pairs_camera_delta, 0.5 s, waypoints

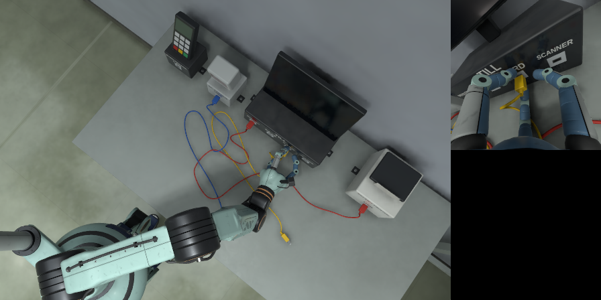R 207 16 1167, 51 -75 42, 28 61 74, 34, tips 0 -26 147, 20 11 147, -24 11 147. Base. Camera 1199, -2 -17 -99

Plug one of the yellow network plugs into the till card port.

position x=-8 y=+8 z=-9 rotation rx=-19.9 ry=+19.1 rz=-13.4 grip=+3 thumb thumb_x=+0 thumb_y=+0 thumb_z=-1 index index_x=+3 index_y=+1 index_z=+0 middle middle_x=+2 middle_y=+4 middle_z=+0 | base forward=+0 left=+0 turn_left=+0.0
